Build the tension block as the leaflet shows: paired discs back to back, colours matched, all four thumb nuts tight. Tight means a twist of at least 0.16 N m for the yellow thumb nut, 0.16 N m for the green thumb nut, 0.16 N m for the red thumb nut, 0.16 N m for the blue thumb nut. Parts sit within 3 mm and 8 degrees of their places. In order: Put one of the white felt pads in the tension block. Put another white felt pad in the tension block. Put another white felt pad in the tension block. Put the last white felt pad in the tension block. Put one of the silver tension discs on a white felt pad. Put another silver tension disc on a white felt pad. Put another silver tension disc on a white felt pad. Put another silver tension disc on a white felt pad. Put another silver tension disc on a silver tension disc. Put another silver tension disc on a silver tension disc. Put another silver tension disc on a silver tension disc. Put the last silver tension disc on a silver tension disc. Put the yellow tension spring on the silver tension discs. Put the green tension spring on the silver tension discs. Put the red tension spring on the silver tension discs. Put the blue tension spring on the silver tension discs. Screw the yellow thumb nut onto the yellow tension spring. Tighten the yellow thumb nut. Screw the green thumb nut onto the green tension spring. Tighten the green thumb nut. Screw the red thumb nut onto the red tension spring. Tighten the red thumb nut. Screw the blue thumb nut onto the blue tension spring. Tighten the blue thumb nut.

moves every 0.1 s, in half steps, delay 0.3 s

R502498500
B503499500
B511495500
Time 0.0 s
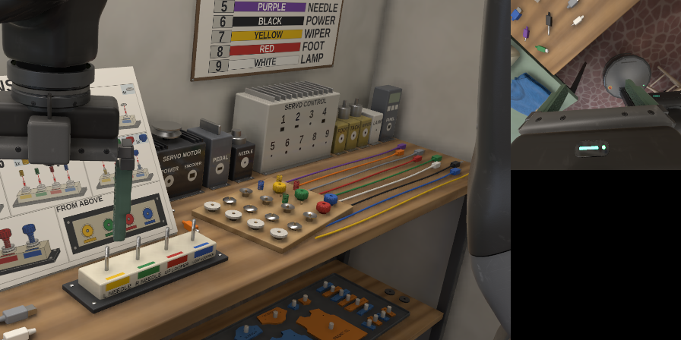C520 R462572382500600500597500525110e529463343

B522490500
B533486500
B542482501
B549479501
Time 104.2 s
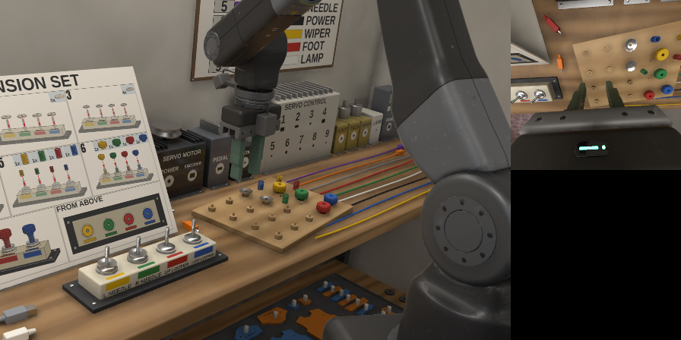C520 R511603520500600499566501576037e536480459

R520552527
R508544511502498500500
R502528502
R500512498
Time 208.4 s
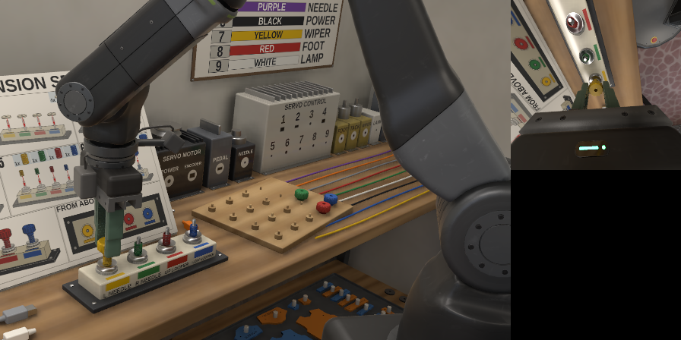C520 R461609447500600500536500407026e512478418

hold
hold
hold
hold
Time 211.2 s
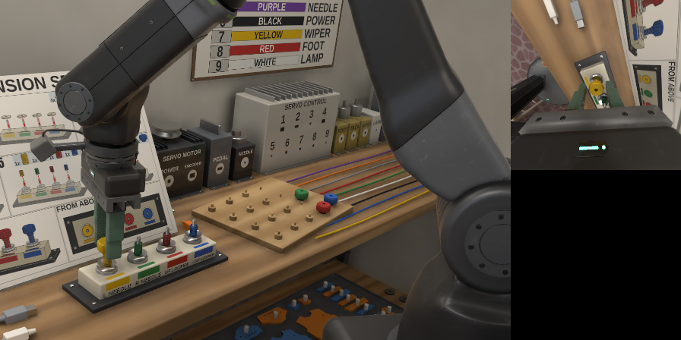C520 R461610447500600500431500573036e512478419

R502498498500390500500
R502498500500390500500
R502500500500390500500
R502500500500390500500
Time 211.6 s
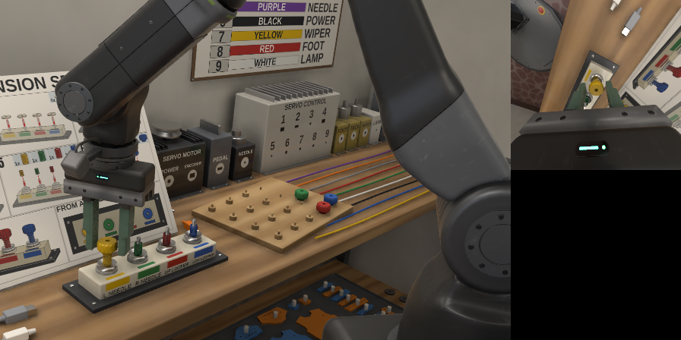C520 R462609447500600500400500498036e512478418

R502498498500392500500
R502498498500400500500
R502498500500436500500
hold
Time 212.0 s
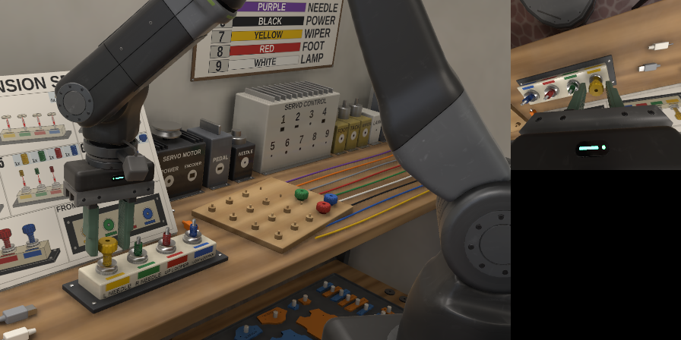C520 R462609447500600501434501424036e512478418

hold
R502500500500500502477
hold
hold
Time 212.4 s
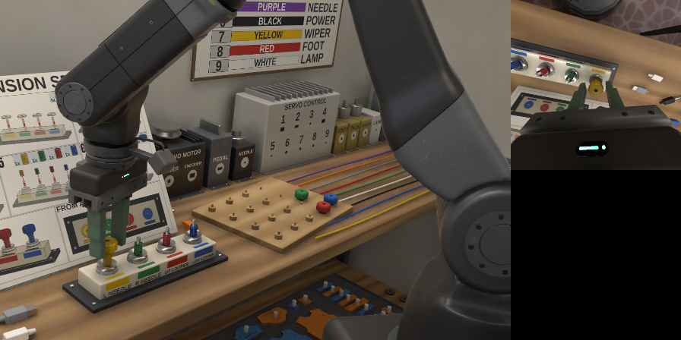C520 R462609447500600501458501409036e512478418

hold
hold
hold
hold
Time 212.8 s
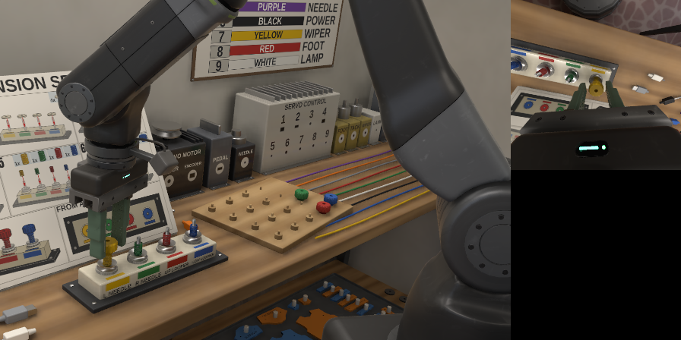C520 R462610447500600500458500409026e512478418

hold
R502498500500546500500
R502498500500590500500
R502498500500604500500
R502498500500604500500
R502498500500604500500
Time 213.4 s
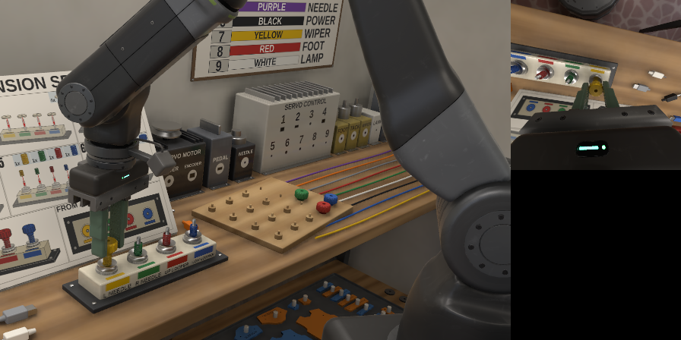C520 R462610447500600501438500422026e512478418

R502498500500604500500
R502498500500606500500
R504498501500606500500
R504498501500604500500
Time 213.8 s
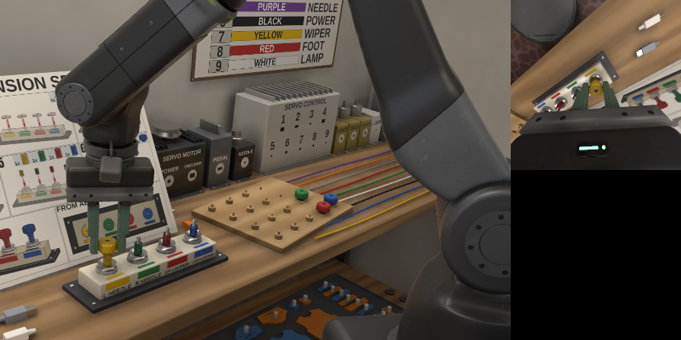C520 R461610447500600501400500499026e512478418

R504498501500604500500
R504498501500606500500
R504498501500606502500
R504498501500606502500
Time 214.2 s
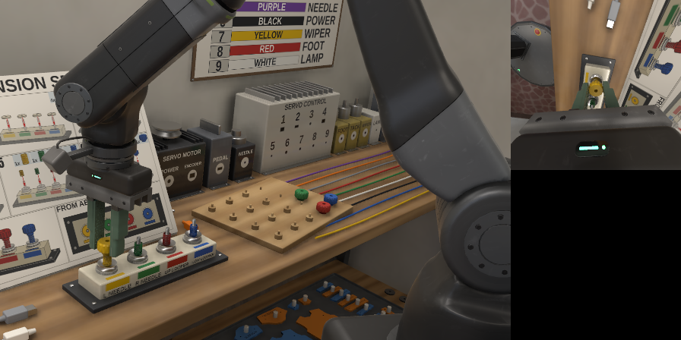C520 R461610447500600500423500564026e511478418

R506498501500606500500
R506498499500604500500
R506498499500604500500
R506498499500606500500
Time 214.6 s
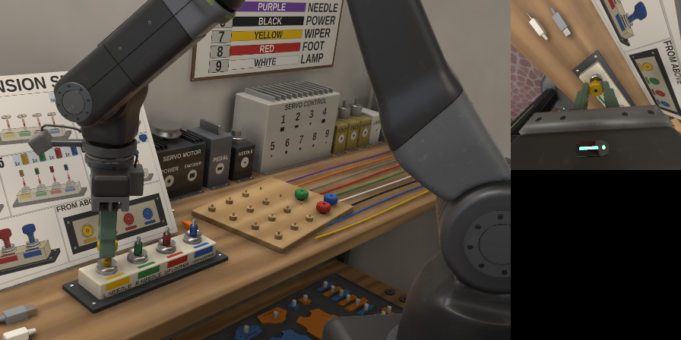C520 R461610447500600500494500600026e511478419

R504498499500606500500
R504498499500604500500
R505498497500602500500
R505498497500592500500
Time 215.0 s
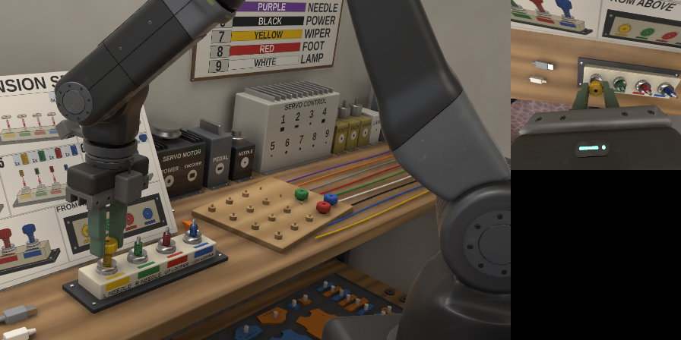C520 R461610447500600500574500567026e512478419

R505498497500580498500
R505498497500564500500
R505498497500550500500
R502498498500534500500
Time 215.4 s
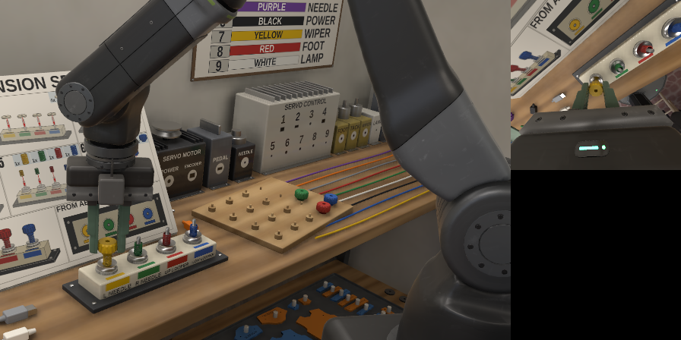C520 R461610447500600500599500511026e512478419

R502498498500518500500
R502498498500512500500
R502498498500510500500
R502498500500496500500
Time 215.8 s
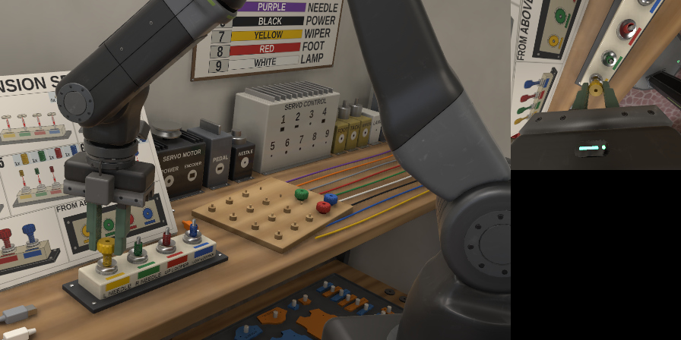C520 R461610447500600500598500481026e512478419

R502498500500494500500
hold
hold
hold
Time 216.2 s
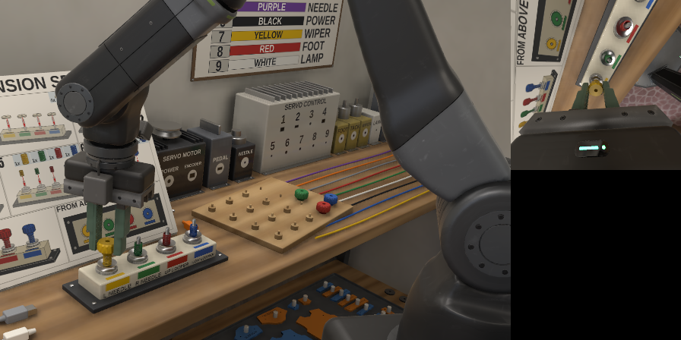C520 R461610447500600500598500479026e511478419

R502498498500500500500
R502498498500504500500
R502498498500514500500
R502498500500524500500
R502498500500524500500
R502498500500520500500
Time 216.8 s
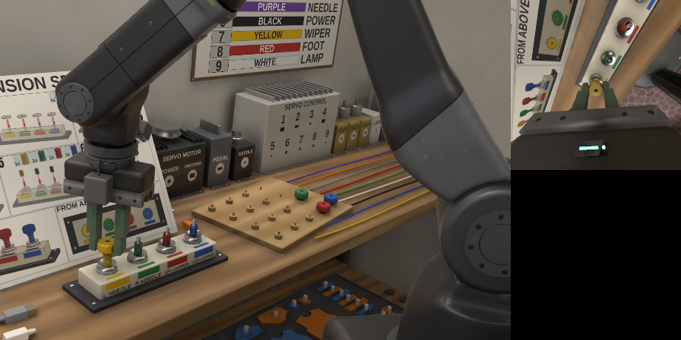C520 R461610447500600500597500474026e511478419

hold
hold
hold
R502498500500504500511
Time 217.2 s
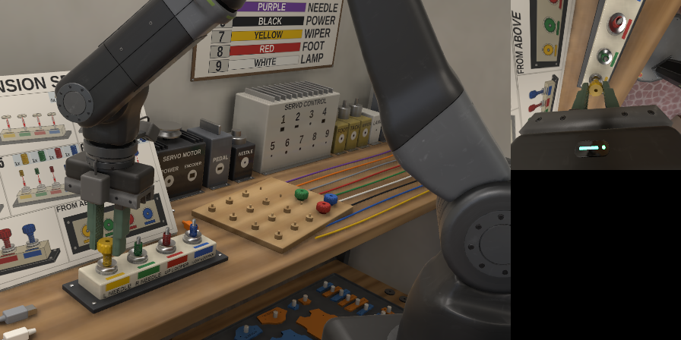C520 R461610447500600500594500465026e511478419

hold
hold
hold
hold
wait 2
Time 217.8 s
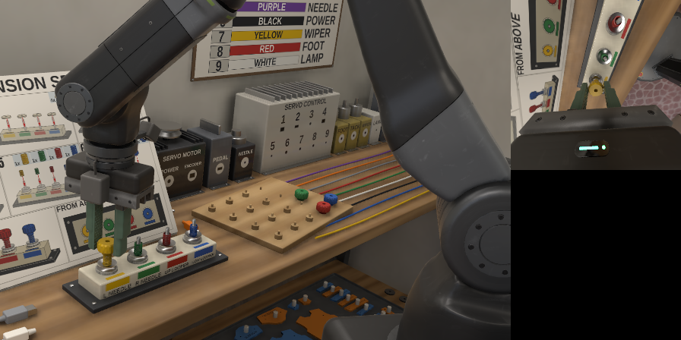C520 R461610447500600500593500464037e511478419

hold
R502486498
R504472501
R514468514
R525472532
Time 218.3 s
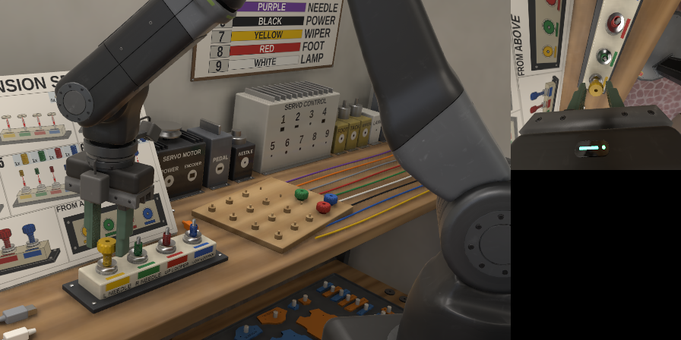C520 R461609447500600500593500464037e512478418

R542482555500498500500
R555490572500494500500
R564494581500490500500
R568498584500488500500
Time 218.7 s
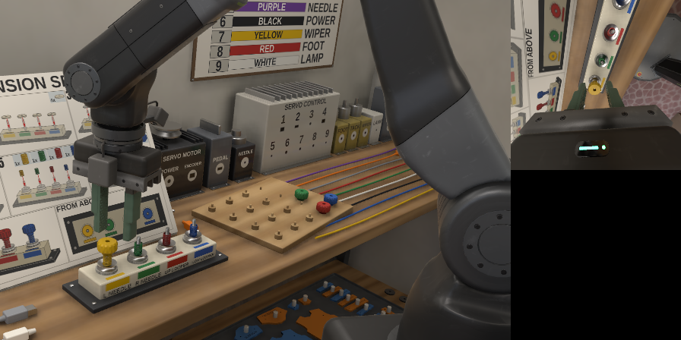C520 R467603454500600500593500464037e518474421

R568500584500486500500
R565498585502486500500
R565498585502486500500
R568500584500486500500
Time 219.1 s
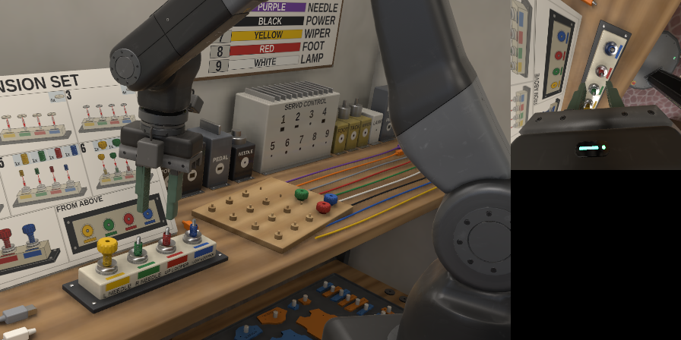C520 R479603470500600500596500471037e524473431

R568500584500486500500
R568498584502486498500
R568498584502486498500
R566498583500486500500
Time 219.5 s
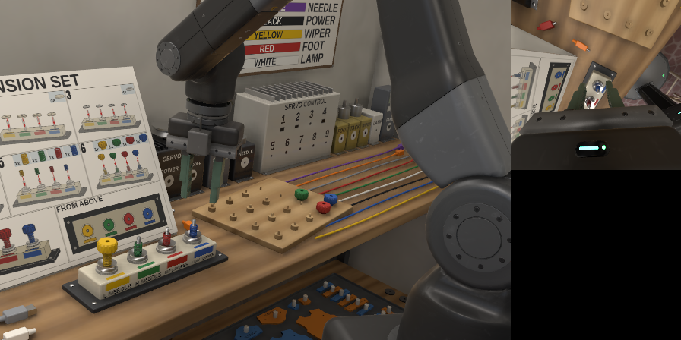C520 R494603489499600499598501482037e530474441

R566498583500486500500
R565498585502486498500
R568500584502486498500
R568500584502486500500
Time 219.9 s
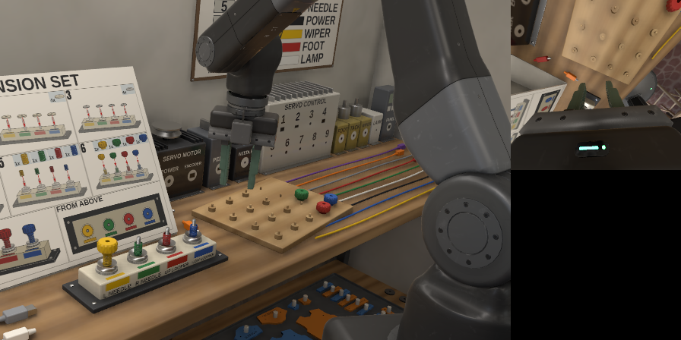C520 R510602510499600499600501494037e536476452

R566500583500486500500
R564500581500486500500
R561514577500486500500
R556528568502486498500
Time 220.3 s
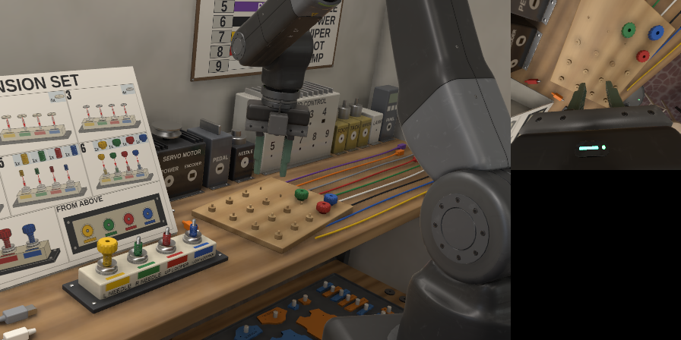C520 R525603529499600500600501505037e542481463

R539544549502486498500
R522552528502486500500
R510546512502490500500
R504532503500494500500
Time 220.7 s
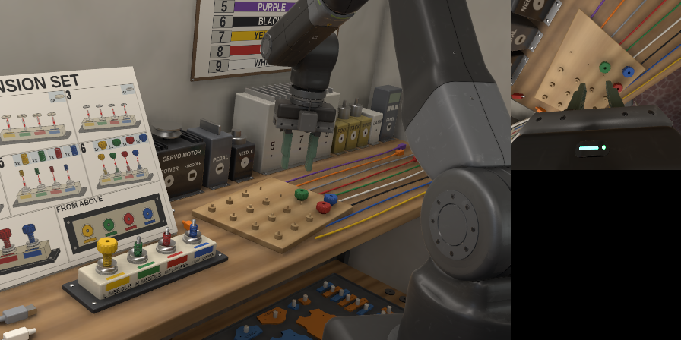C520 R536609543500600499599500516037e546488475

R500516498500496500500
hold
hold
hold
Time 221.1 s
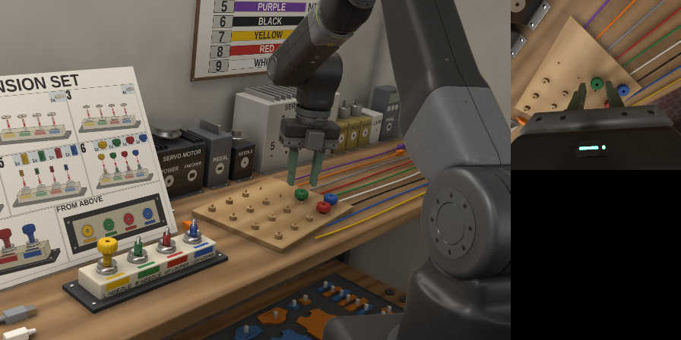C520 R538616545500600499598501522037e545493479

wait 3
R500498498
hold
hold
R503498496
R505498493
R505502493
R503506496
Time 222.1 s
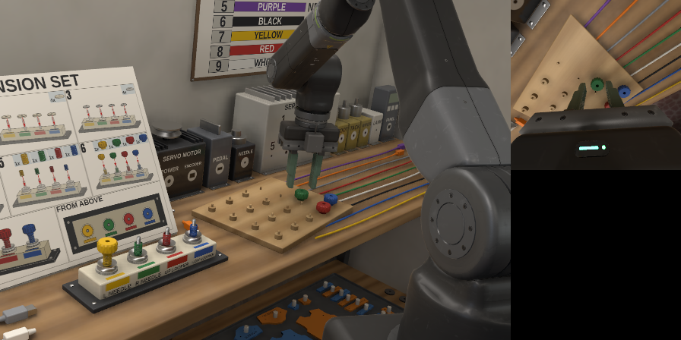C520 R538617545500600500598500522037e545493479

R502508498
R500510498
R500510498
R500510498
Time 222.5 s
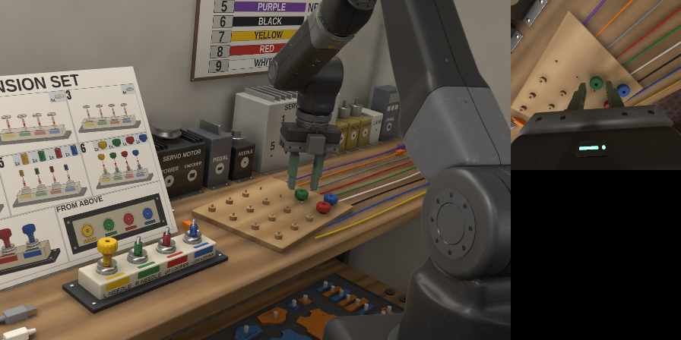C520 R538618544500600500598501522037e546493480

R500510498
R500508498
hold
hold
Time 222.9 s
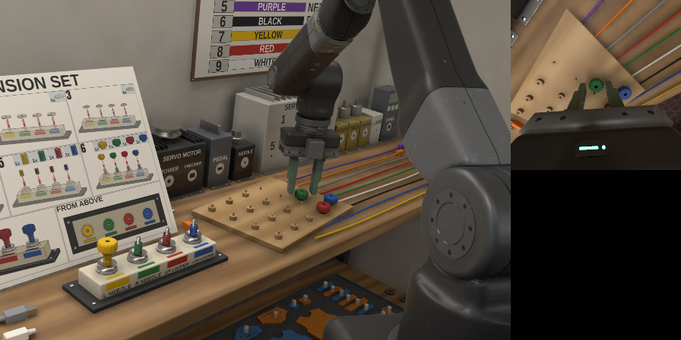C520 R538620544500600500598500522037e545494481

R502498498500500500476
hold
R500500500
hold
R500498498
hold
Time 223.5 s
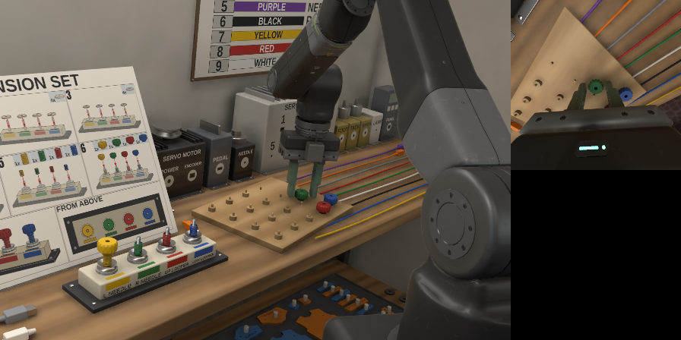C520 R538621544500600500598500522037e545495481

hold
hold
R500484498
R500468498
R497444493
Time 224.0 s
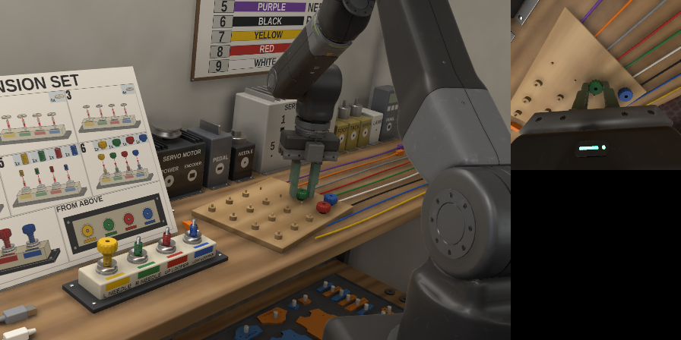C520 R538621544500600500598500522026e545495481

R492428487
R480426471500496500500
R467438454500492500500
R452460436500490500500
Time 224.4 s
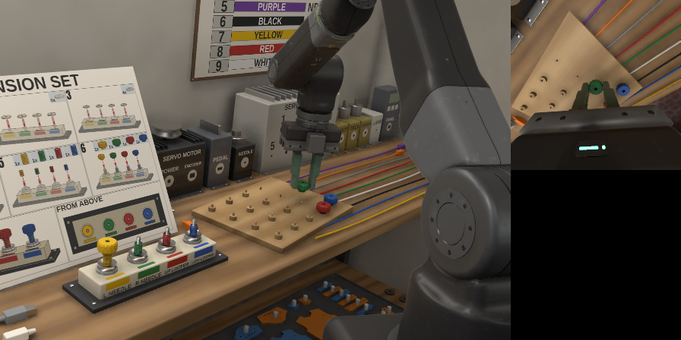C520 R538612544499600500598501522026e546488475

R442480422500486500500
R437492415500484500500
R437496415500484500500
R437498413498484500500
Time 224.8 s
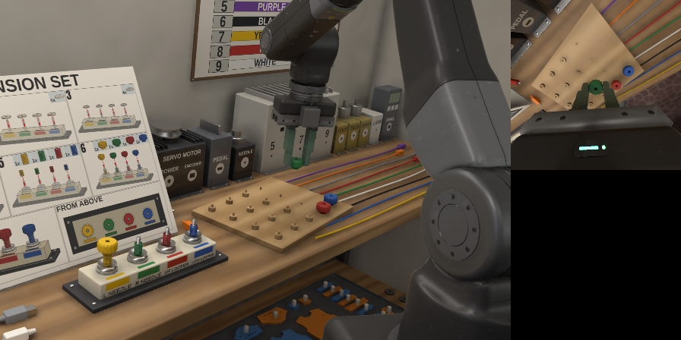C520 R529601532500600500596500528026e543480463

R437500413498484500500
R437498415500486500500
R439498415500486502500
R439498413500484502500
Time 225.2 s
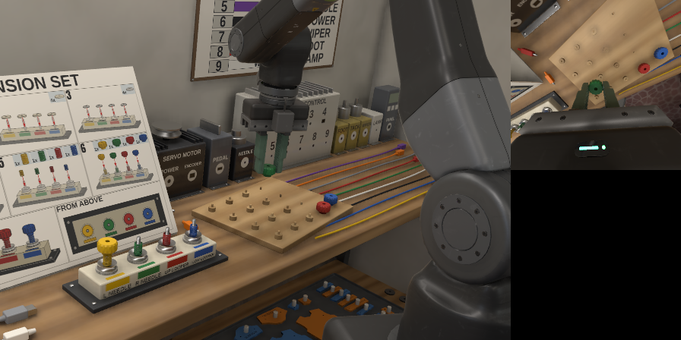C520 R515600514500600500592500540026e537475452

R439500413498484502500
R437498415498484500500
R439498415500484500500
R439500415500484502500
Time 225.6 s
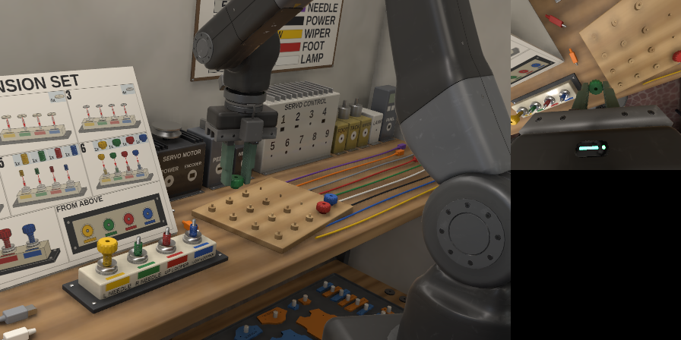C520 R500600495500600500586500550026e532472441

R439500415500486502500
R439500415498486500500
R440502418498484500500
R449508429500484502500
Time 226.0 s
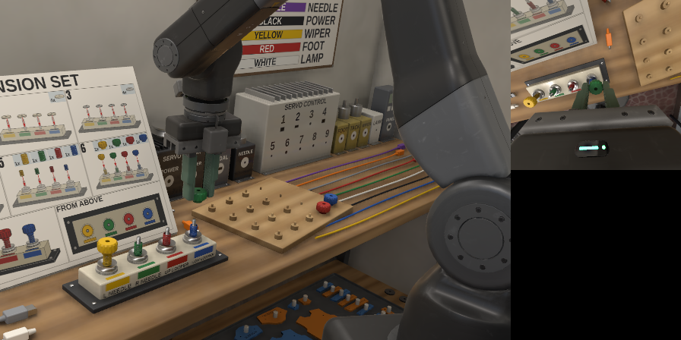C520 R486601476500600500580500560026e527472431

R460514445500486502500
R477520466498488502500
R488520484498490500500
R497512495
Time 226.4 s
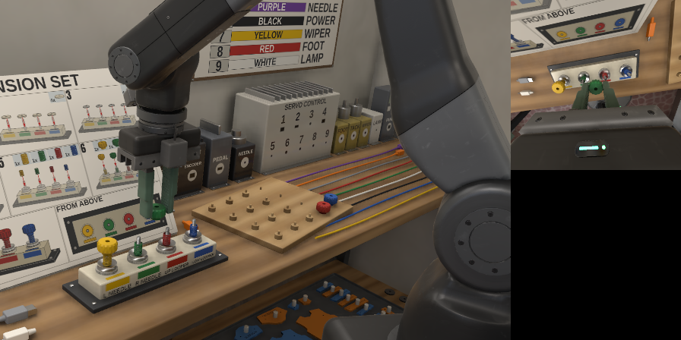C520 R473602460500600501572499569026e521473423

hold
hold
hold
hold
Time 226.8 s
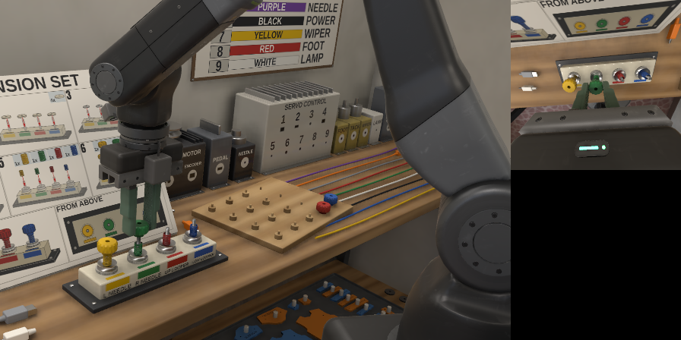C520 R471606456501600500568500573026e518475423

hold
hold
R504498501
hold
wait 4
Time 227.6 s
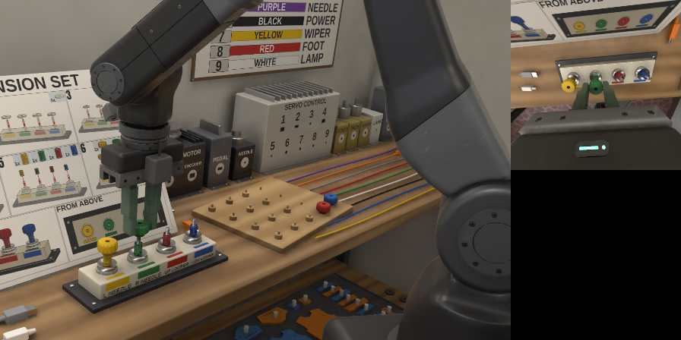C520 R471605457501600500568500573026e518475423

R500502500
R500506500
R502510500
R502510500
R502506498
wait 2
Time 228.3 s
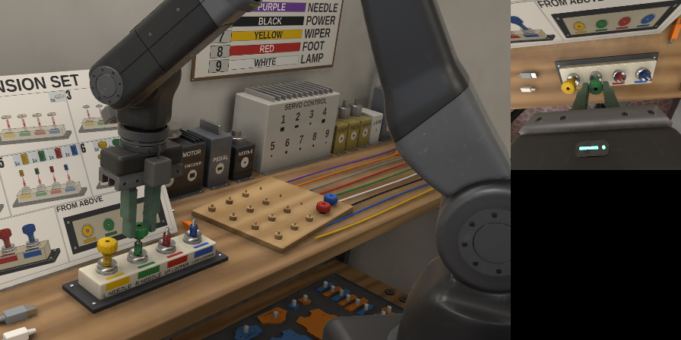C520 R471607457501600500568500573026e517476424

R502500500502540500500
R502500500502580500500
R502500500500592500500
R502500500500594500500
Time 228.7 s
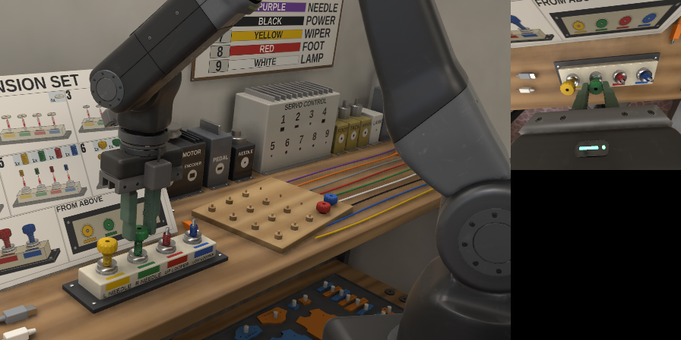C520 R471608457500600500571500570026e517476424

R502500500500594500500
R502500500500594500500
R502500500500594500500
R504500501500594500500
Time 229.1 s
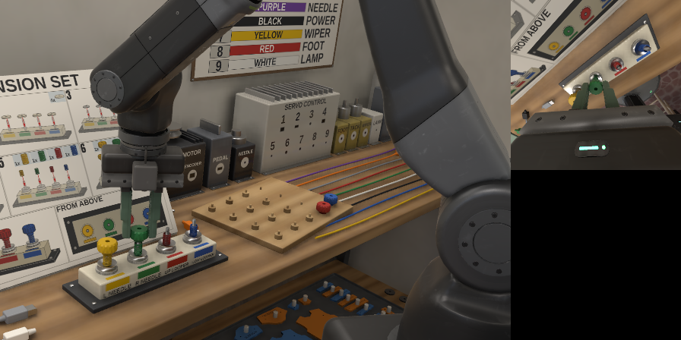C520 R471608457500600500600500507026e517476424

R504500499500594500500
R504500499500594498500
R504500499500594498500
R504500499500594500500
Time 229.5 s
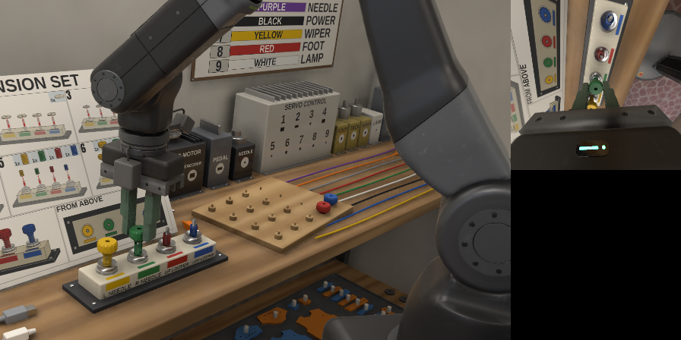C520 R471608457500600500574500433026e517475424

R504500499500594500500
R504500499500586500500
R504500499500554500500
R504500499500520500511
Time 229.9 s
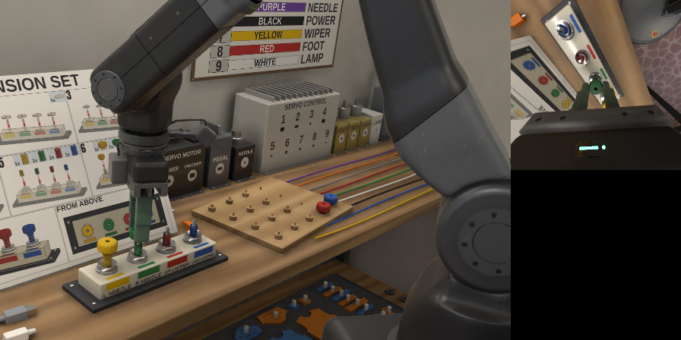C520 R470608457500600500520500402026e517475424

hold
hold
hold
R502500500500490500500
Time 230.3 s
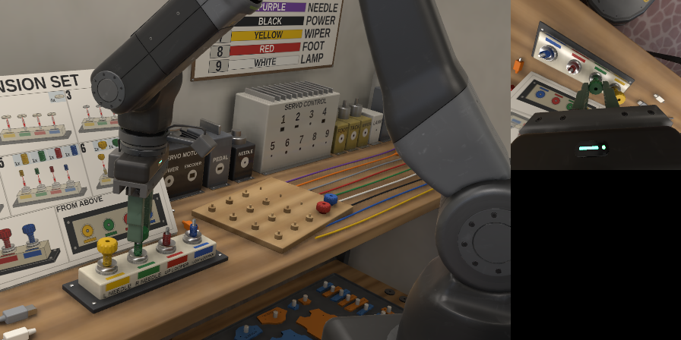C520 R470608457500600500487500401026e517475424

R502500500500452500500
R502498500500412500500
R502498498500394500500
R500498498500390500500
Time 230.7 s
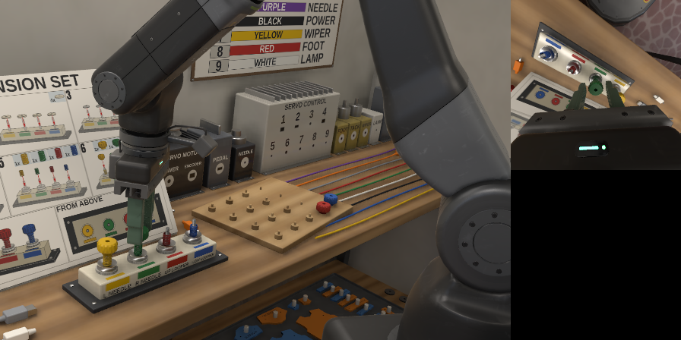C520 R471608457500600500503500400037e517476424

R500500500500390500500
R502500500500392500500
R502498500500392500500
R502498498500390500500
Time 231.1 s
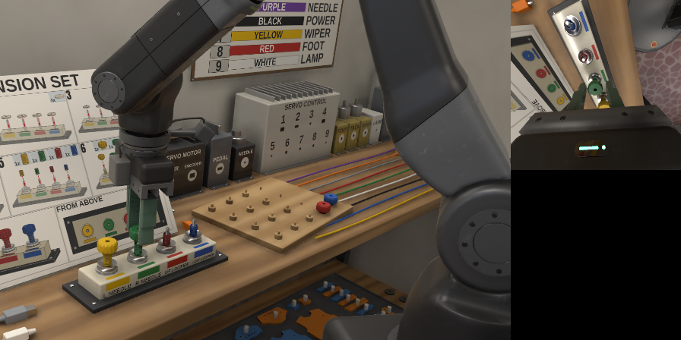C520 R471608457500600500575500434037e516476424

R502498498500390500500
R502498500500390500500
R502498500500390500500
R502500500500392500500
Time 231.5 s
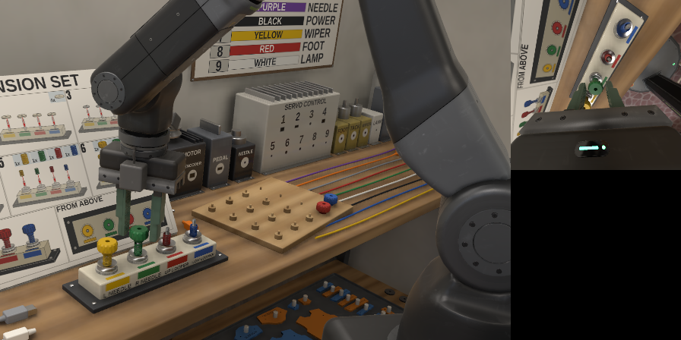C520 R471608456500600500600500501037e517476424

R502500500500392500500
R502500500500390500500
R502498498500390500500
R502498498500390500500
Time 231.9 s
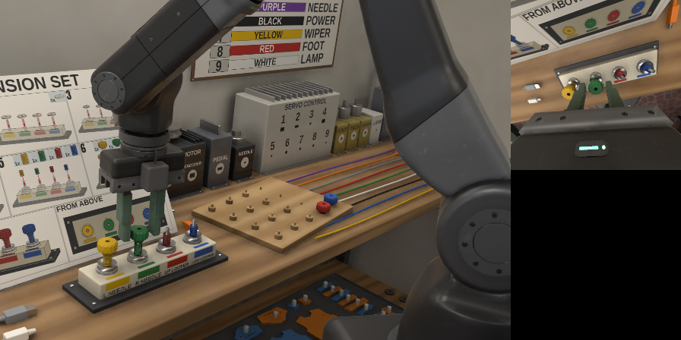C520 R471608457500600500566500575037e517476424

R502498500500390500500
R502498500500390500500
R502500500500392500500
R502500498500392500500
